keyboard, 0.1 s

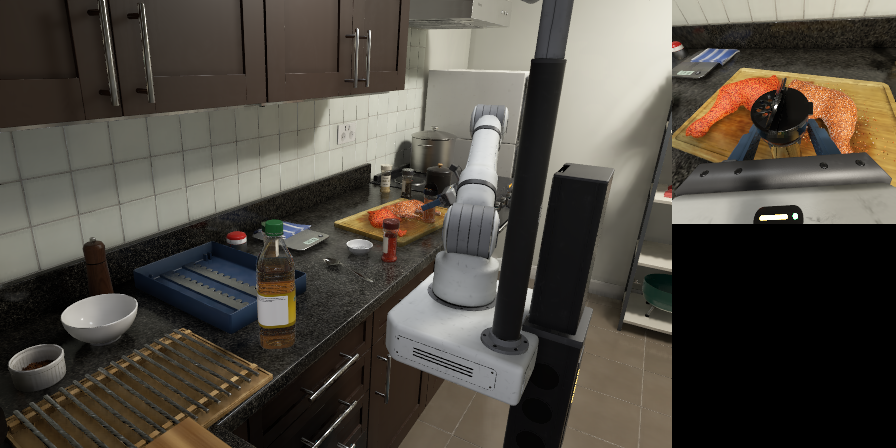R 347 503 1664, -81 50 31, 36 -1 93, 66. Base. Camera 1498, 1 33 94, 100 -2 0

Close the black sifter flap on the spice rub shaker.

> d3 r18 s1 e1 l2 z18
